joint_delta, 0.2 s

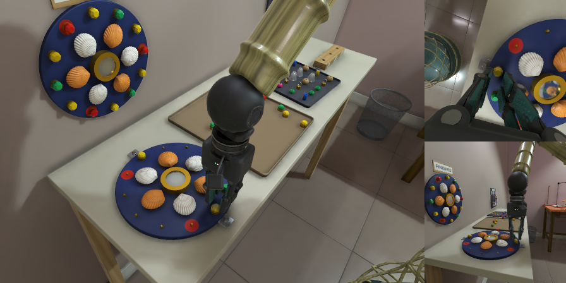R joints 124 1 36 99 -48 -42 -14, 705 79 49, 0 1 -100, 97 -25 0, 23. Torso joints 626. Base. Camera 630 418 523, 21 -70 -69, -93 -35 6

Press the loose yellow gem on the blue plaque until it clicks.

R499500500499500500499477 B500500500
